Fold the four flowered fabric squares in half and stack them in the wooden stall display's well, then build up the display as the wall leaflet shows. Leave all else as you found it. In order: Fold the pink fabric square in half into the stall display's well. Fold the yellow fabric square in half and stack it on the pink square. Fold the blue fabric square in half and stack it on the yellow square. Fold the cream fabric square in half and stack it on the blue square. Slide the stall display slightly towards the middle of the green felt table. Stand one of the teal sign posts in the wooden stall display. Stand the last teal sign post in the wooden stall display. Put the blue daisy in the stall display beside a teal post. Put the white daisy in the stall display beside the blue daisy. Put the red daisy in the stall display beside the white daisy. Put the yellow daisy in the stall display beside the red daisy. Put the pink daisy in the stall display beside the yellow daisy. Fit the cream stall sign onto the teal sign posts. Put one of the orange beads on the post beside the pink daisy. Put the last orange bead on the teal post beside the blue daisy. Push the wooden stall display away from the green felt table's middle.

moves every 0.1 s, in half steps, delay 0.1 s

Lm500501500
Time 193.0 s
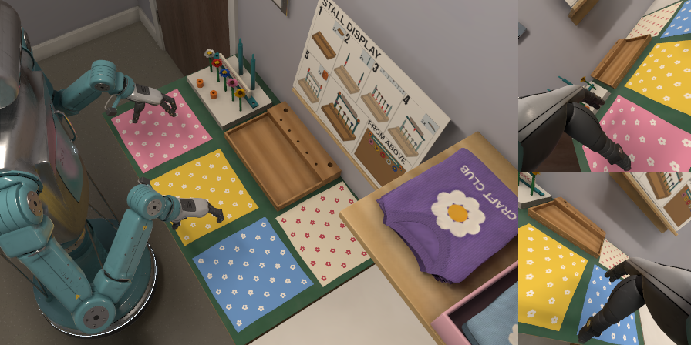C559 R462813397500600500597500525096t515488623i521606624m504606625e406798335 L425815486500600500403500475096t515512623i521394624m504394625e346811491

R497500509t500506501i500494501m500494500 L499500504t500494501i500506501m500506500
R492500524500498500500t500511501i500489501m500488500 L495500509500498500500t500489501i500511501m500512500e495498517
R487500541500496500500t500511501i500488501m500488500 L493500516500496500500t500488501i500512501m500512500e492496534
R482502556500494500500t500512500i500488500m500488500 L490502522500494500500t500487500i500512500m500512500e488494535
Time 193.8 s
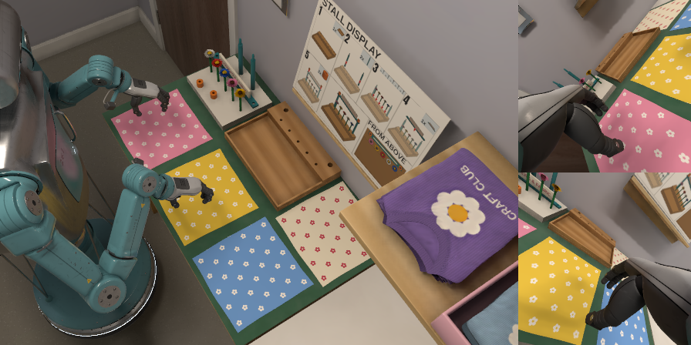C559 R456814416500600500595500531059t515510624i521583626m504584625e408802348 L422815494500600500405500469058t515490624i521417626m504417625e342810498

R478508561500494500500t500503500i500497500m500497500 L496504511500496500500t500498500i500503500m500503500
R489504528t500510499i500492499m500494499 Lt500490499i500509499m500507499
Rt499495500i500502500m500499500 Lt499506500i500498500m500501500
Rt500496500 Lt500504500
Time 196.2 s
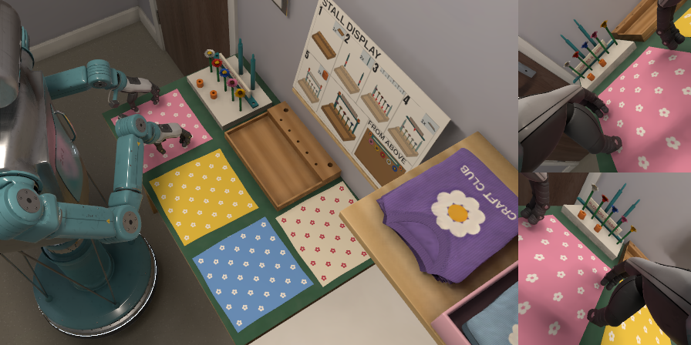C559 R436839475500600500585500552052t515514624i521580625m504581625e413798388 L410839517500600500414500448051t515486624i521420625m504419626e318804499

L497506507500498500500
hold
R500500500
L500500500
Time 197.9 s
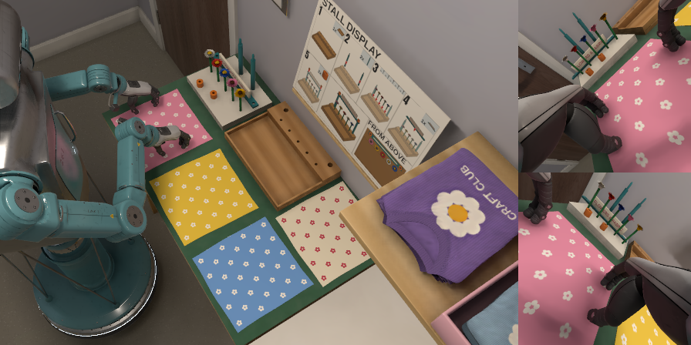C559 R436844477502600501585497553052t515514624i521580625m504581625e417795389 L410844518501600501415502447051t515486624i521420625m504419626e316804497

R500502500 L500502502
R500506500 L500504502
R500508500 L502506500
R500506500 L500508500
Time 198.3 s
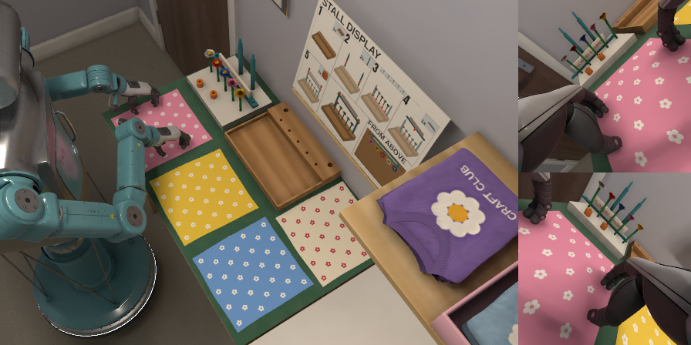C559 R436845477502600501585497553052t515514624i521580625m504581625e417796389 L410845518501600501415502447052t515486624i521420625m504420625e316803497

R500508500 L500508500
Lt500500501
Rt501499501 L500506500
Lt500500501
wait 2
Lt500501500
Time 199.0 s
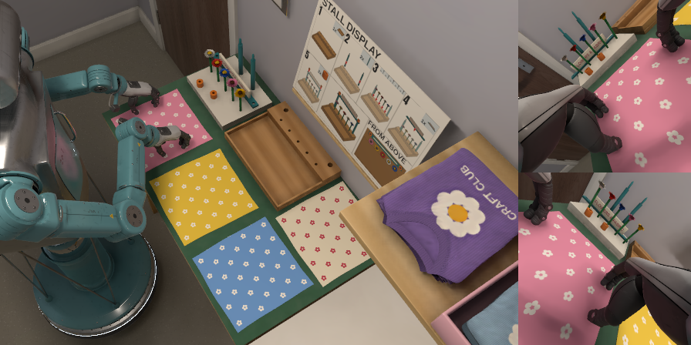C559 R436845477502600501585498553052t514513624i521580625m504581625e417796390 L410845518501600501415501447052t515486625i521420625m504420625e316804498

R502508498500502502500
R502508498498502502500 L500506500500500502500
R500508498496500503500t502499500 L500506500498500502500
R500508500496500503500 L500506500498500502500
R500508500498500502500
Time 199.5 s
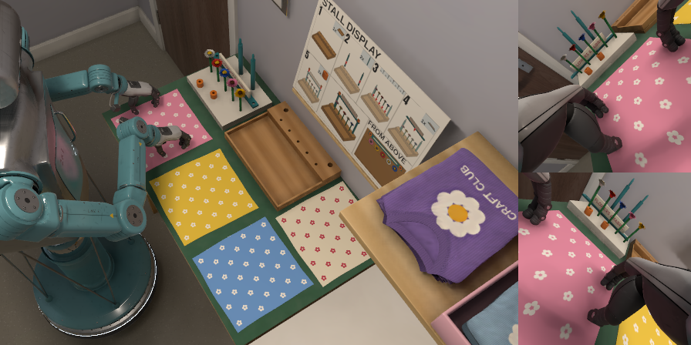C559 R436845477500600500585500552052t515514625i521580625m504581625e417795390 L410845518500600501415500447052t515487625i521420625m504420625e317804498

R500508498m500500501 Lt501501500
hold
L498508500
hold
L500508500498500502500
Ri500501501m500500501
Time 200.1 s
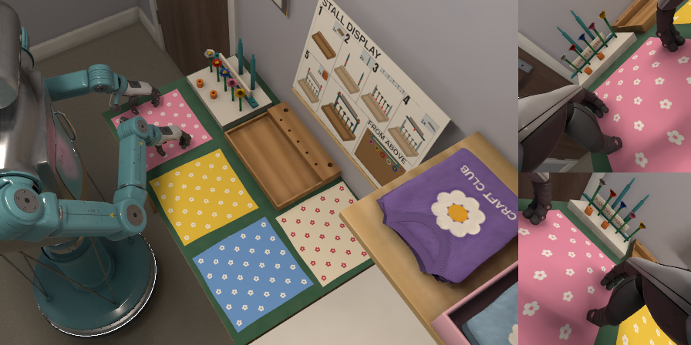C559 R436845477499600500585500553052t516513625i521580625m504580625e417795390 L410845518500600500415500447052t515487625i521420625m504420625e317804498

hold
Rt500501500i500500501
Rt499505500i500495500m500495500 Lt500495499i500505500m500504500
Ri500494500 Lt500495500
Rt499505500i500494499m500495500 Lm500504500
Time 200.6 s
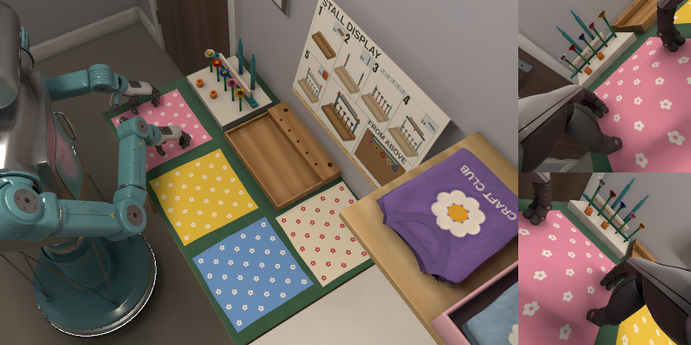C559 R436845477500600500585500553051t516514625i521579626m504580625e417795390 L410845518500600500415500448051t515487624i521421625m504421625e317804498

Rt500505500i500493499m500495500 Lt500496500i500505500m500504500
Rm500495500 Lt500495500m500504500
Rt500504500i500495500m500495500 Li500505500m500504500
Rt500505500i500496500m500495500 Lt500496500m500504500
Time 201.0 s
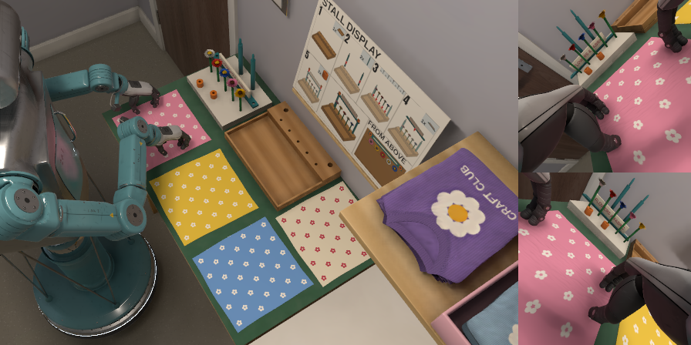C559 R436845477500600500585500553041t515518625i521572625m504576625e417795390 L410845518500600500415500447044t515483624i521424625m504425625e317804498

Rt500505500i500496500m500495500 Lt500495500i500505500m500504500
R500510498t500506499i500495500m500495500 Lt500495500i500505500m500504500
Rt500507499m500495500 L498508498t500495500i500505500m500504500
Rt500502499i500496500m500495500 Lt500494500i500506500m500504501
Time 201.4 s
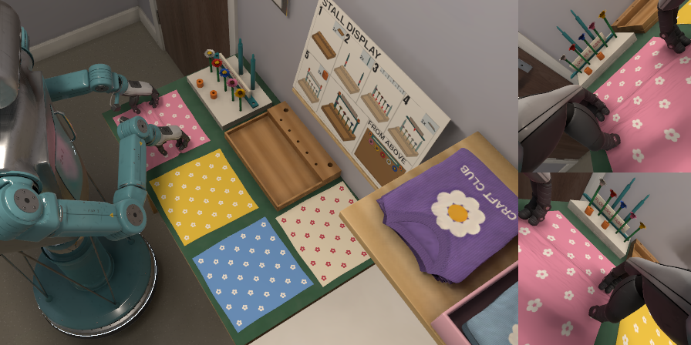C559 R436845477499600500585501553035t515520625i521567625m504571625e417795390 L410845518500600500415500447038t515480625i521425626m504429625e317804498

Ri500495500m500495500 Lt500494500i500506500m500504501
R497508496i500495500m500495500 Lt500494500i500501500m500505500
Ri500494500m500495500 L496508499t500494500m500506500
R497510496i500499499m500495500 Lt500494499m500506499
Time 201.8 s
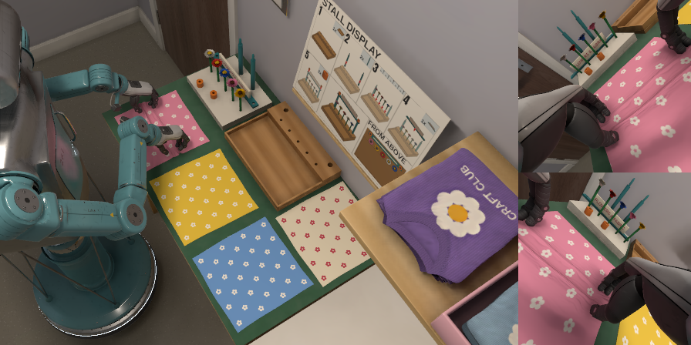C559 R436845477500600500585500553029t515522624i521564626m504566625e417795390 L410845518500600500415500447029t515475625i521428626m504434626e317804498

Rm500495500 Lt500494500m500506500
Rm500495500 L498506500t500494500m500506500
R497510496t501507499i500495499m500498499 Lt500495500m500505500
Rt502521495i500486496m500495498 Lt500493499m500506499
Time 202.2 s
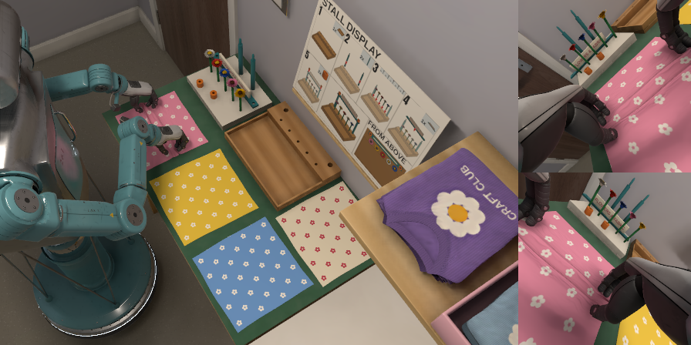C559 R436845477499600500585500553026t515522624i521563625m504562625e417795390 L410845518500600500415500447023t515471625i521427626m504439626e317804498

Rt503533489i499479492m500492496 L500508500500500500500t500493499m500506499
Rt504532488i499480492m501491496 Lt500493500m500506500
Ri499485494m501492497 Lt500495500m500505500
R500508498t503522490i499484493m500494498 Lt500500499m500506500
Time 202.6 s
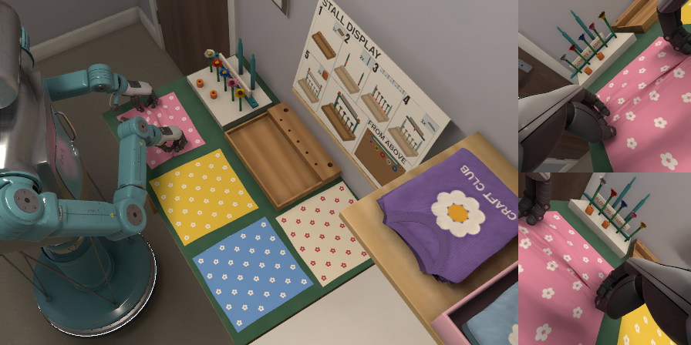C559 R436846477499600500585501553000t516538621i521552622m504554622e417795390 L410845518500600500415500448014t515466625i521428626m504445626e317804498

R500510498t502523490i498483493m500494499 L500506502m500506500
Rt502524489i498482492m500493498 Lt501489497i500507499m500503498
Rt503525489i499480491m500492498 Lt503475491i500515496m500506495
Rt504526487i500479490m500492497 L498506500t504465484i499522493m501509493
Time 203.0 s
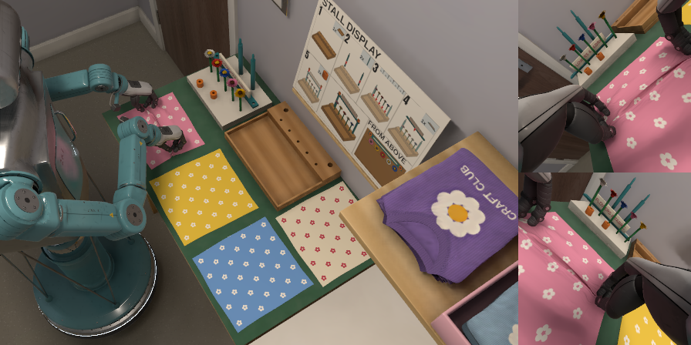C559 R435845477499600500585501553000t515538621i519551623m504551622e417795390 L410845518500600500415500448010t515465624i521429626m504451626e317804498

Rt504527487i499479490m501492497 Lt504468483i499519493
Rt503528487i498479490m501492497 Li499513495m501511494
Rt503529487i498479490
Rt503530486i498478489m500491496 Lt501473485m499512494
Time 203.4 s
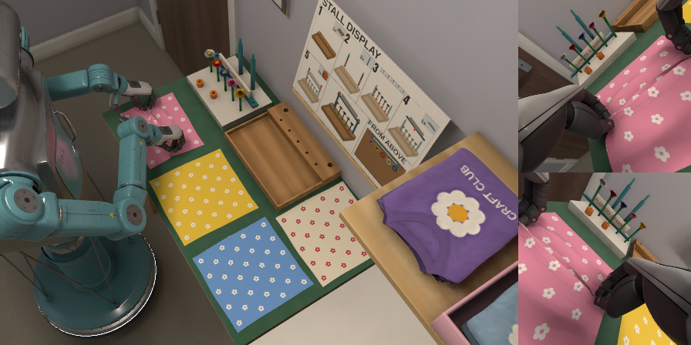C559 R436845477499600500585501553000t516537622i521550624m505549623e417795390 L410845518500600500415500447000t519454622i520440623m506449625e317804498

Rt504531485i498477489 Li500513495
Rt504532484m501491495 Li500514495m501512494
Ri497476488m502492496 Lt502473485
Rt504533484i497476487
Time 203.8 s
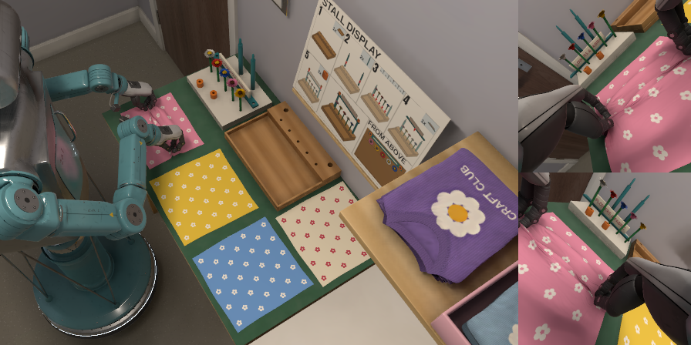C559 R435845478499600500585501553000t516538623i521549625m503546622e417795390 L410845518499600500415499448000t518453622i520439623m503452624e317804498

Rm502492497
Rt504534484i496477487m502491496
hold
Rt503531484
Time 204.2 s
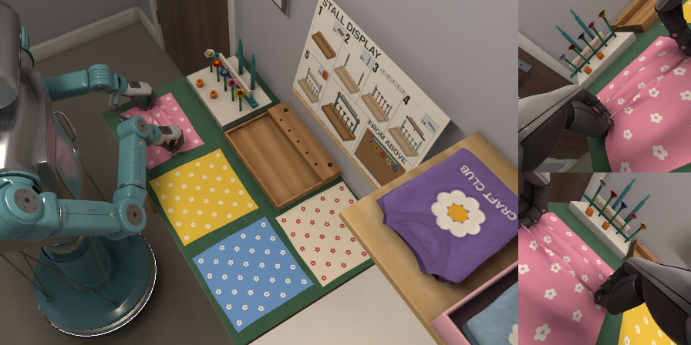C559 R435845478499600500585501553000t517540623i521546624m505546624e417795391 L410845518499600500415499448000t519452622i520438623m504452624e317804498

Rm500490494
Rt503532483
hold
Rm501490494
hold
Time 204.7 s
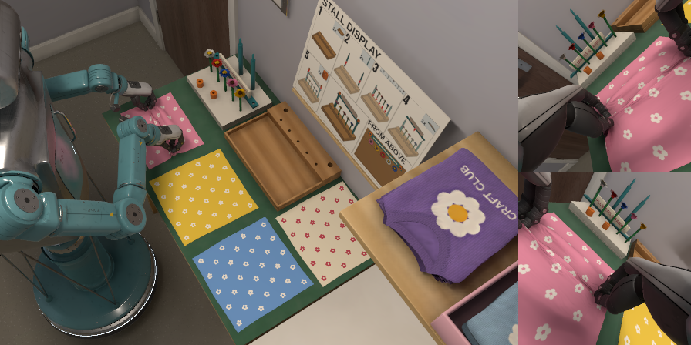C559 R435845478499600500585501553000t516541623i522547624m504546624e417795391 L410845518499600500415499448000t519452622i520438623m504452624e317804498

hold
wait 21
R503506493 L500498500
R503500491e511494496 L500490500
R503490491e519488495 L502482502i500516494
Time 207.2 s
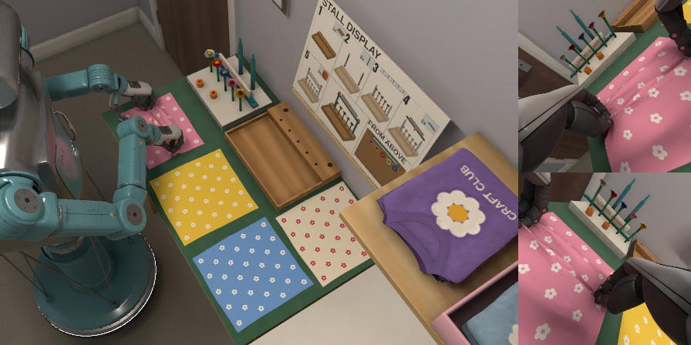C559 R435845477499600500585501553000t516541623i522547625m505546624e417795391 L410845518499600500415499448000t519452622i520438624m504452624e317804498

R501482494500500498500e522486496 L502476502m501510495
R502474498e520484500 L500474500
R500474498e518484501 L500474500
R500476498e518484501 L500476500
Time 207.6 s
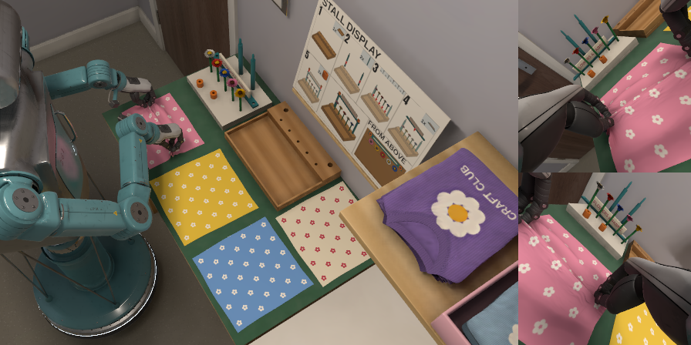C559 R436841476500600500585500553000t516541623i522547625m505546624e421793390 L410840518500600500415499447000t520452622i522438624m504454623e317804499

R500480498e517484503 L500480500
R500486500e517484503 L500486500
R500490500e513486504 L500490500
Re509492503
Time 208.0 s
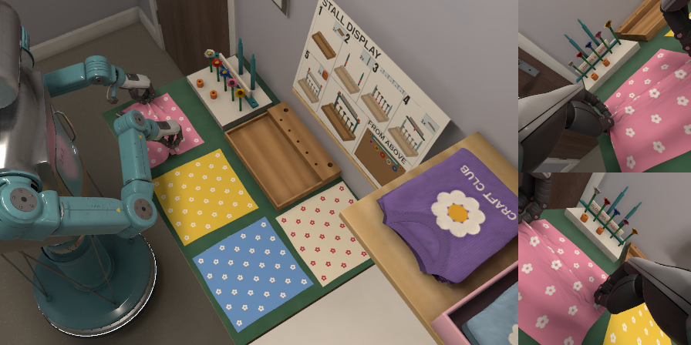C559 R435837476500600500585500553000t516541623i522547625m505546624e425789390 L410836518500600500415499448000t520452622i522438624m504455623e318804500

L500498500
hold
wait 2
R502492500 L500494502
R504486501e513486504 L503488504
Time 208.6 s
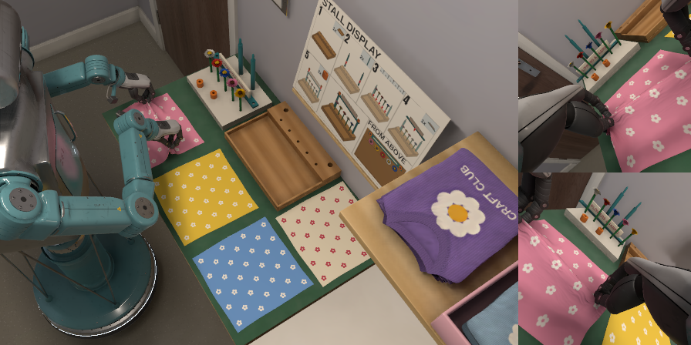C559 R435837476500600500585501553000t516541623i522547625m505546624e426788390 L410835518499600500415499448000t520452622i522438624m504455623e318804500

R505478503e522476508 L505480503
R505474505e520476509 L507474503t500474485
R507466505e516480509 L507466505
R509460506e518472509 L507462507
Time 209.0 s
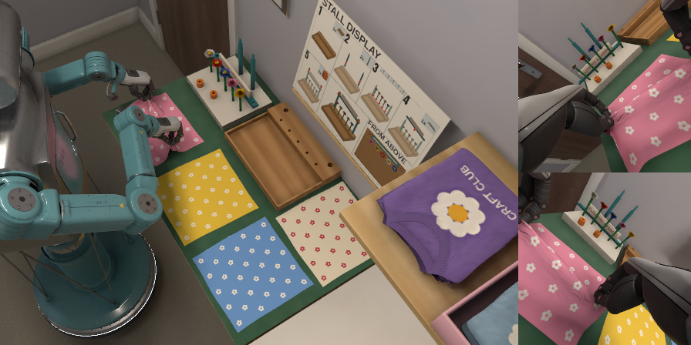C559 R436832477500600500585500553000t516541623i522547625m505546624e429784391 L411831519500600500415500447000t520452622i522438624m504455623e320804502

R509458506e524464510 L509460506m501508495
R509458506e522468510 L509462505
R509460505e516474509 L509462505
R509460506e516470509 L509460505500500498500
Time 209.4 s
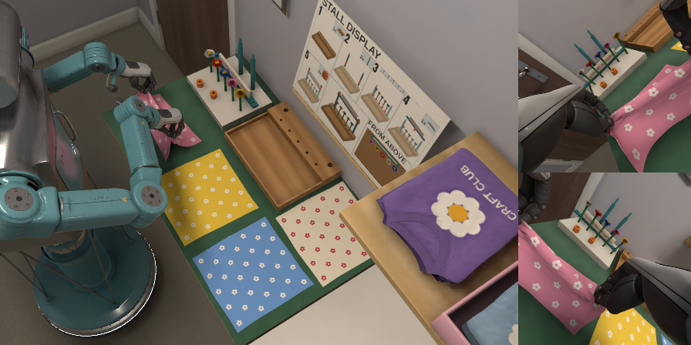C559 R438824478500600500585500553000t516541623i522547625m505546624e434778393 L412823520500600500415499447000t520452622i522438624m504455623e326805505

R509462506500500498500e520462511 L509462505
R507466505e516468509 L507468505
R505472505e509480506 L507474505
R505476503e505488505 L505478503
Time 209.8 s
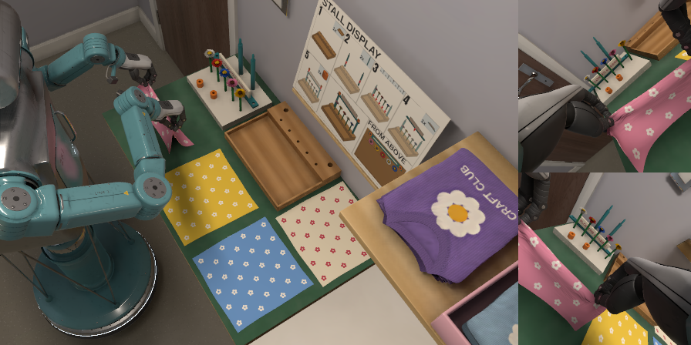C559 R440816479501600499585500552000t516541623i522547625m505546624e437772395 L414816521500600500415500447000t520452622i522438624m505454623e331805509

R503484504e507486503 L502484502
R502488502e509484503 L502488502
Re506488501
R500498500
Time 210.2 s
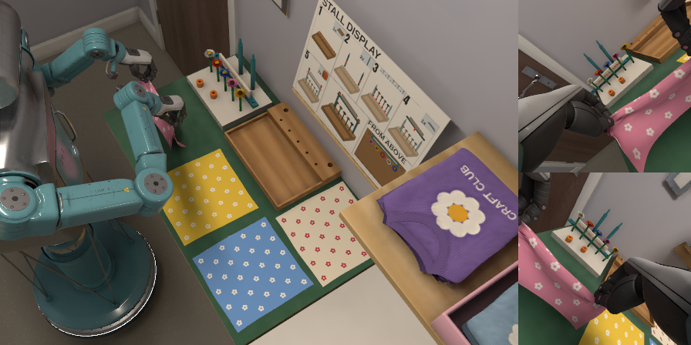C559 R441812480500600500585500553000t516541623i522547625m505546624e439768396 L415812521500600500415500448000t520452622i522438624m505454623e334805510

hold
hold
hold
hold
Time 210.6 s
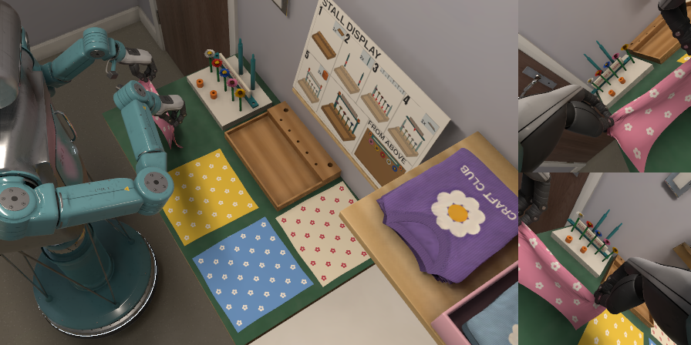C559 R441812480500600499585500553000t516541623i522547625m505546624e439768396 L415812522500600500415500448000t520452622i522438624m505455623e335805511

hold
hold
hold
hold
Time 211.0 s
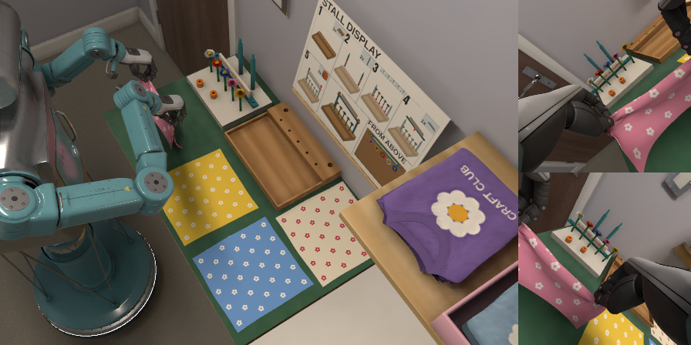C559 R441812480500600499585500553000t516541623i522547625m505546624e439768396 L415812522500600500415500447000t520452622i522438624m505455623e335805510

hold
hold
hold
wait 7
R505496493500502500500 L507496495
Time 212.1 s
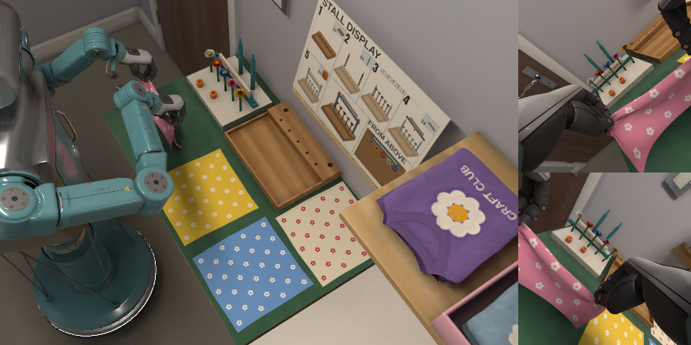C559 R441812480500600499585500553000t516541623i522547625m505546624e439768396 L415812522500600500415500447000t520452622i522438624m505454623e335805510

R509494484 L514492487502502500500
R516490475500504500500 L523490480502504500500
R519486468500506500500 L530488472500506500500
R523484459500508500500 L536484465498508500500
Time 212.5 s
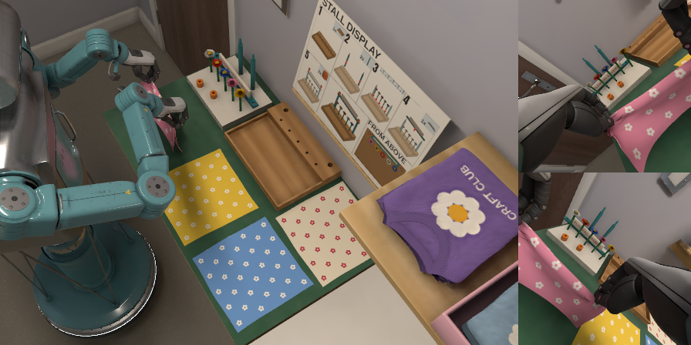C559 R443810477500600499586500551000t516541623i522547625m505546624e440768393 L418810519501600501414501449000t520452622i522438624m505454623e338806511

R528484452500508500500 L543482456500510500500
R531488446500510500500 L544486450500510500500
R531490444500510502500e515494449 L541490446500510500500
R528494442500510502500e515494447 L539494444500510500500
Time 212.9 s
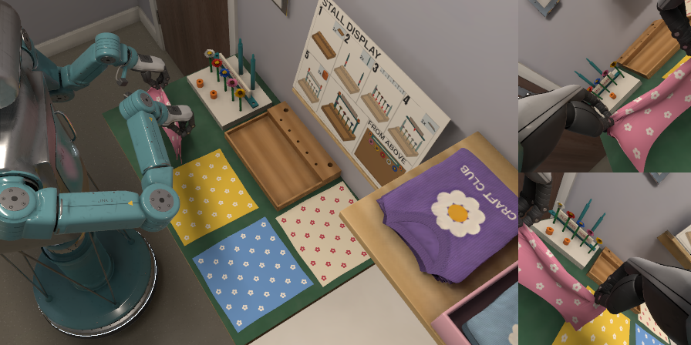C559 R449807466500600500589500545000t516541623i522547625m505546624e443767385 L427807509500600500411500455000t520452622i522438624m505455623e350806510

R528496440500510500500m501489494e511496445 L537496445500510500500
R526498439500510500500e508498444 L537498443498510500500
R525496437500510500500 L537498443500510500500
R523498435498510500500 L538498440500510500500
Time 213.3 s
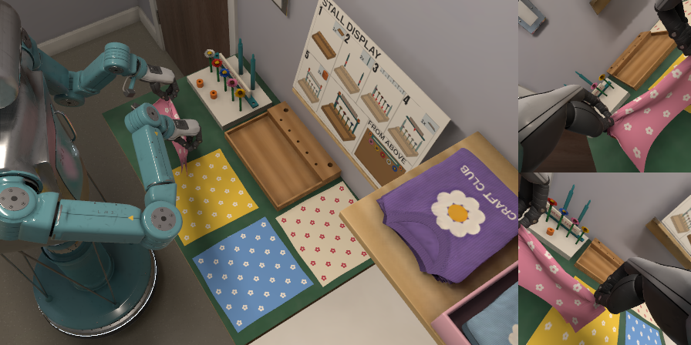C559 R455806453500600501592500538000t515543623i522547625m503546625e446766373 L435806497500600500408500462000t520452622i522438624m505455623e360806506

R521500435498510500500t505530484 L538496440500510500500e543492488
R517500436500510500500 L535498443500510500500e541486501
R515498438500510500500 L533500447500510500500e538484507
R513498445500508500500 L530500454498508498500e536484508
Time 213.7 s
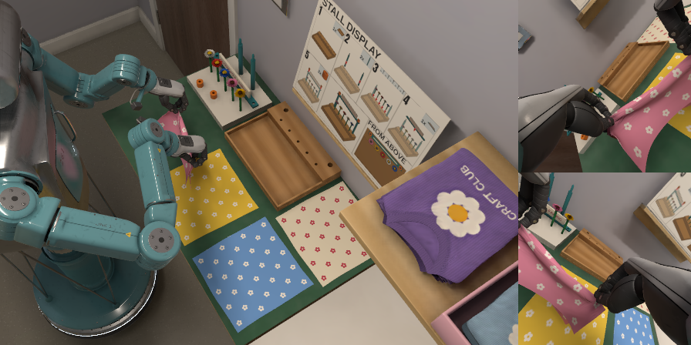C559 R459806439500600501595500532000t514543622i522547625m503546625e446766360 L443806485500600501405500468000t520451622i522438624m505455623e370805503

R512500451500508500500 L525498459498506498500e531488501
R509502460498506500500 L520498466498506500500e527488501
R506500466498504500500 L517498471500506500500e526486508
R506500475500504500500 L513500479e518490507
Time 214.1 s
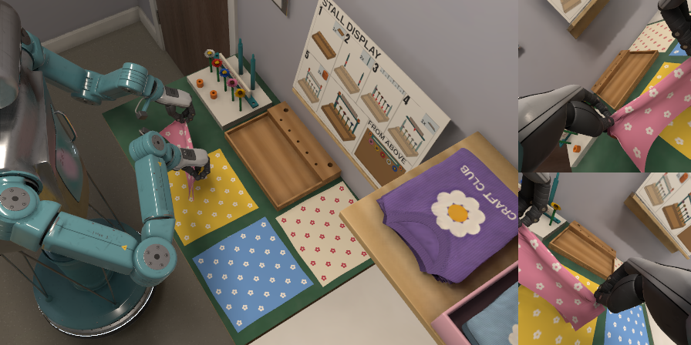C559 R461806430500600500596500527000t514543622i522547625m503546625e444765350 L448806477500600500404500473000t520451622i522438624m505455623e377802503

R503500483 L510502486
R503498491 L506500491498502500500
hold
R500500500
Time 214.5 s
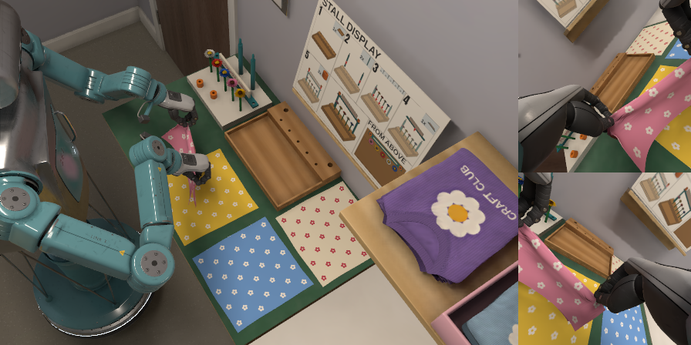C559 R462806426500600501597500525000t514544622i522547625m503546625e444765347 L450806474500600500403500474000t520451622i522438624m505455623e380800504

hold
hold
hold
B500499501
B504493506
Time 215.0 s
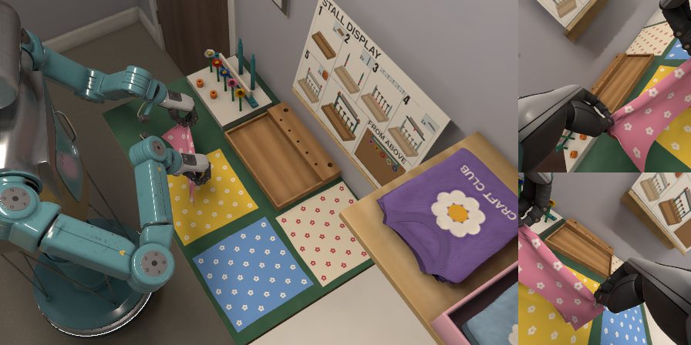C559 R462806426500600500597500525000t514544622i522547625m503546625e444765347 L450806474500600500403500475000t520451622i522438624m505455623e380800504

B510482515
L502500500502500500500 B516470526
L504500497 B522460535
B527453542
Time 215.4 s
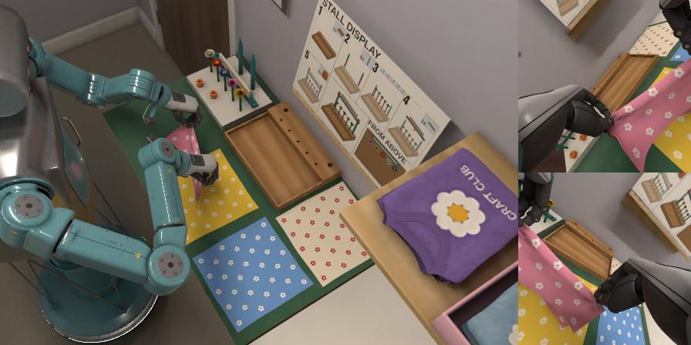C559 R468806425500600500595500531000t514544622i522547625m503546625e452765345 L454806472500600500405500469000t520451622i522438624m505455623e381800499

B530449546
B530449546
B528451543
B524457538
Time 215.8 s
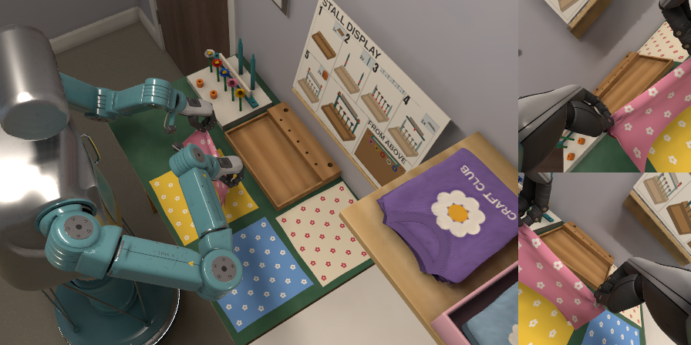C559 R484806424500600500591500542000t514544622i522547625m503546625e480765343 L463806469500600501409500458000t520451622i522438624m505455623e389800486

B519466531
B513477521
B506489510
hold
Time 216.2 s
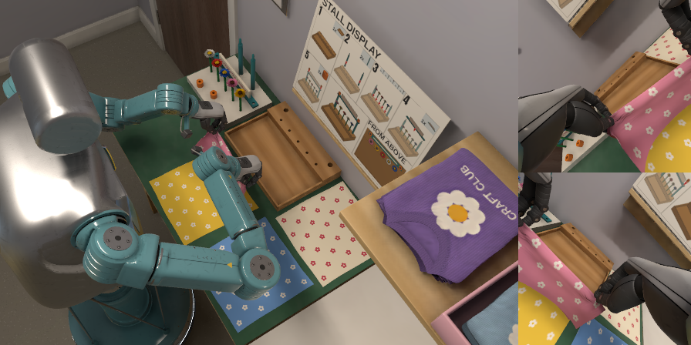C559 R496806425500600501586500551000t514544622i522547625m503546625e500765343 L471806467500600501414500449000t520451622i522438624m505455623e395800477

hold
hold
hold
hold
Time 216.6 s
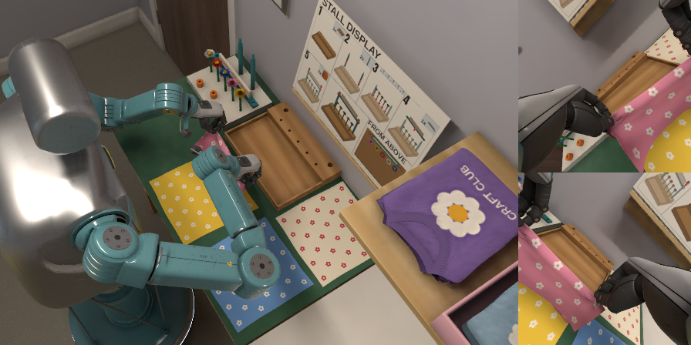C559 R495806425500600501586500551000t514544622i522547625m503546625e500765343 L471806467500600501414500449000t520451622i522438624m505455623e395800477

hold
hold
hold
hold
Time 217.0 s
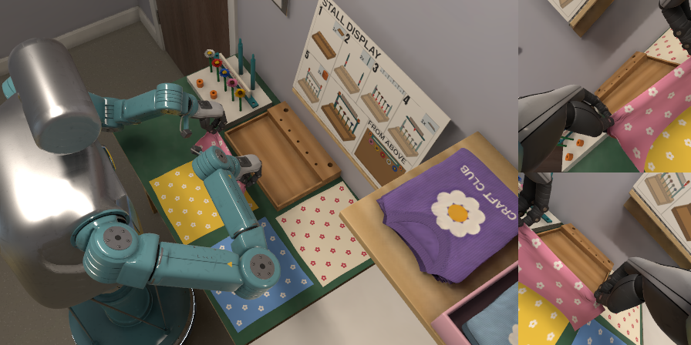C559 R496806425500600501586500551000t514544622i522547625m503546625e500765343 L471806467500600501414500449000t520451622i522438624m505455623e395800477

hold
hold
hold
hold
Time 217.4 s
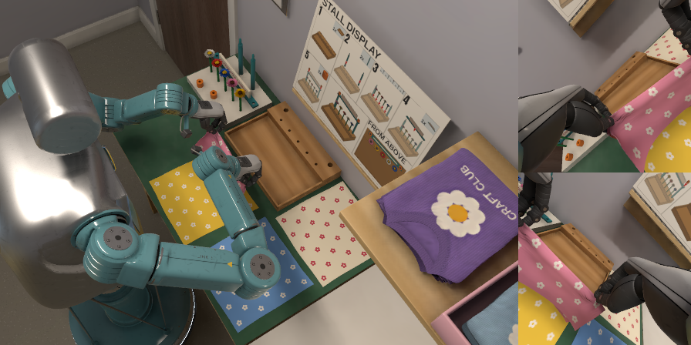C559 R496806425500600501586500551000t514544622i522547625m503546625e500765343 L471806467500600501414500449000t520451622i522438624m505455623e395800477

hold
hold
hold
hold
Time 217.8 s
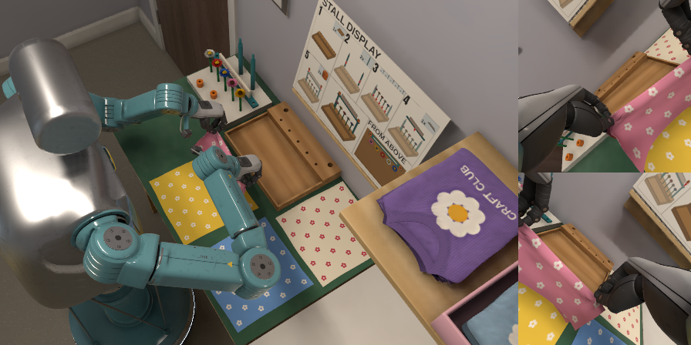C559 R496806425500600501586500551000t514544622i522547625m503546625e500765343 L471806467500600501414500449000t520451622i522438624m505455623e395800477

hold
hold
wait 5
Re484534501
Re468566502
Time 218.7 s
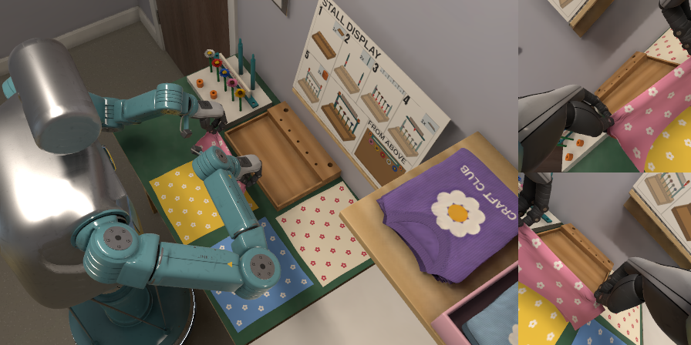C559 R496806425500600501586500551000t514544622i522547625m503546625e500765343 L471806467500600501414500449000t520451622i522438624m505455623e395800477

Re458578503
R500500500e453574508
Re448572513
Re442568516
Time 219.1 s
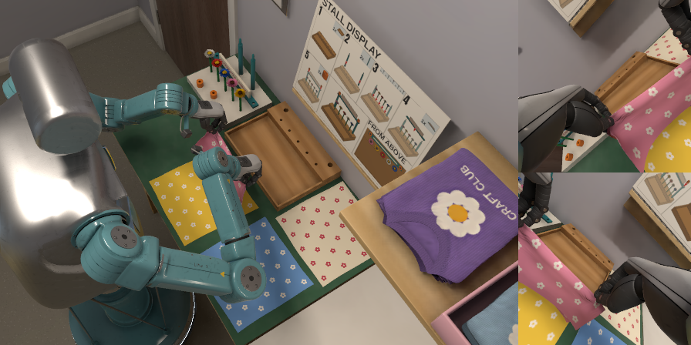C559 R496805425500600501586500551000t514544622i522547625m503546625e492779344 L471806467500600501414500449000t520451622i522438624m505455623e395800477

Re439564521
Re436560526
Re432556528
Re447538524
